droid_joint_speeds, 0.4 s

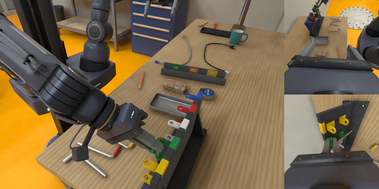R joints 5 39 5 72 18 31 49, 706 -166 1025, 63 44 -64, -66 -14 -74, 10. L joints 25 -7 -10 98 36 90 64, 355 299 1158, 33 -74 -58, -94 -30 -15, 110. Torso joints 481. Camera 850 -385 1378, -51 60 -62, 75 66 2

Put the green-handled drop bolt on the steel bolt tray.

[-0.12, -0.09, -0.09, -0.14, -0.06, 0.21, 0.16, 1.00, 0.00, 0.00, 0.00, 0.00, 0.00, 0.00, 0.00, 0.00, 0.000]
